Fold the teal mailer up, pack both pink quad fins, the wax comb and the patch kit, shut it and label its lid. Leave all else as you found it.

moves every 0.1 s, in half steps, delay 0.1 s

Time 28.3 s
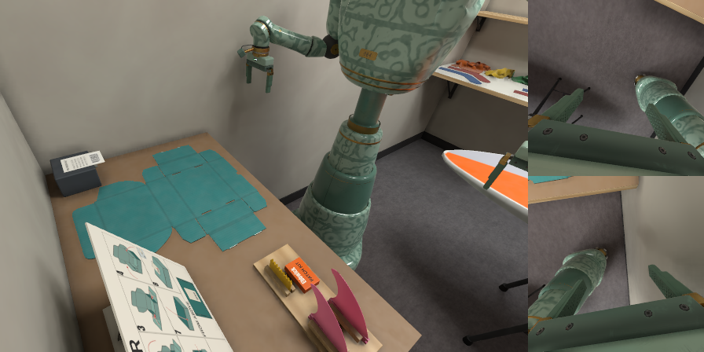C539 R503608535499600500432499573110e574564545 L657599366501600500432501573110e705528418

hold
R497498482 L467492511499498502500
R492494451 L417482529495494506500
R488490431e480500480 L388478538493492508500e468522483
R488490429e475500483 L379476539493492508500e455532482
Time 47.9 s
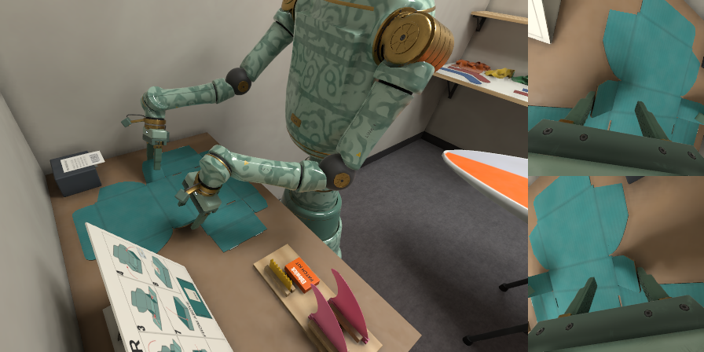C539 R418647438496589455442535574070e485588491 L459648383456589506442466574070e555601385

R530466462485500487500 L473466537518500513500
R536484452491500492500 L464482548511500509500
R541502446493500496500 L459500554506500505500
R540526447493500496500 L461524554505500504500
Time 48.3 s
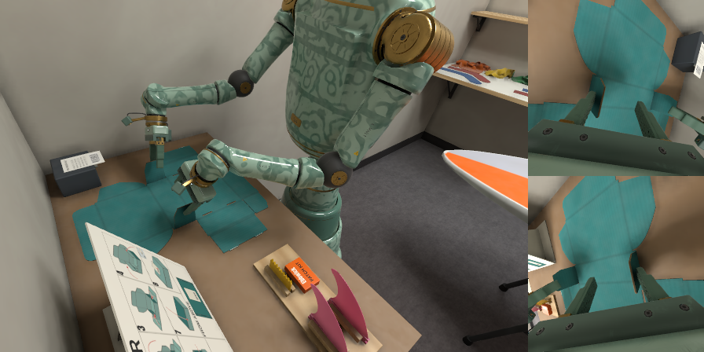C539 R425642428503584446446547570070e488589489 L452643392448584517446452569070e553601387

R532546459494500495500 L469544545506500505500
R518550479494500495500 L485548524506500505500
R504540498495500496500 L499542502505500504500
R499512504500500500500 L504516495500500500500
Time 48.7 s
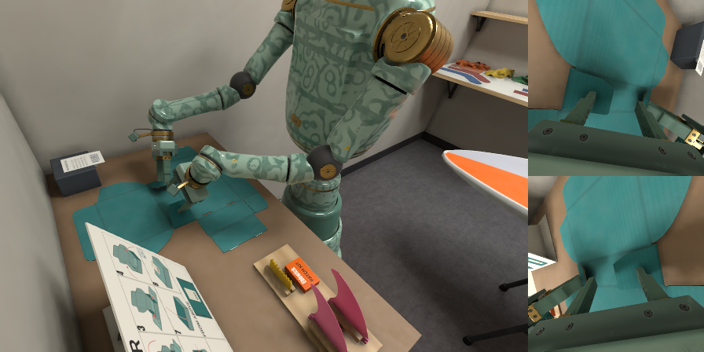C539 R431651421507581442448553567070e490589485 L446651400445581520447448567070e548599391

R499482504508500507500 L504482498492500493500
R494448513518500513500 L511446491483500486500
R485420527526500519500 L524420478476500482500
R478422550526500519500 L543424463475500483500
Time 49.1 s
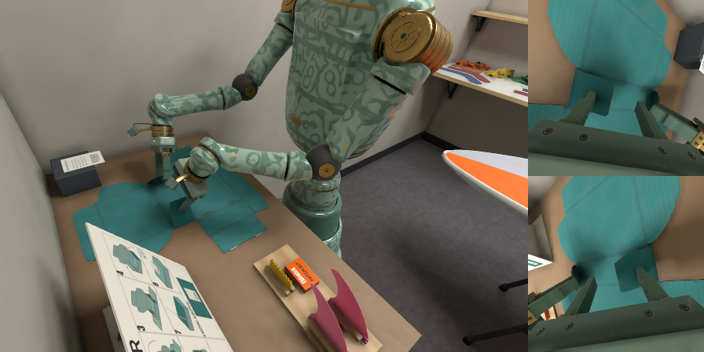C539 R429644424501586449445543571070e492590486 L448645398451586513444457571070e547599392

R478442571522500514500 L561442457478500483500
R504470580522498508500 L579472481486500480500
R537494580521496503500 L588494515490502478500
R549504569518498500500 L581504528494502482500e539518528
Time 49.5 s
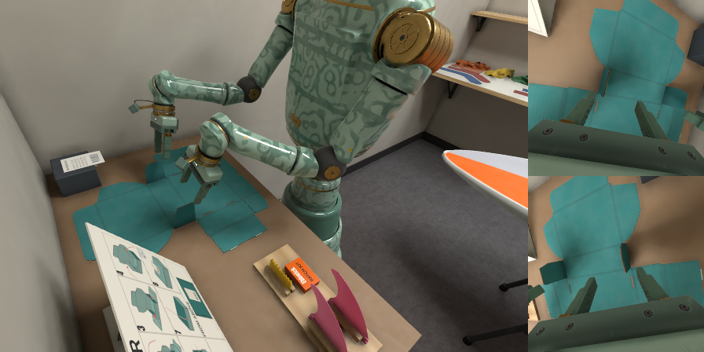C539 R429634439492593465440524577070e495594490 L462635393464593502440475576070e551601393

R547506556514498499500 L566504528496500486500
R540506548510498498500 L557506526496500489500
R542508549508498499500 L559508527498502490500
R547514562509500502500 L571514527495500490500
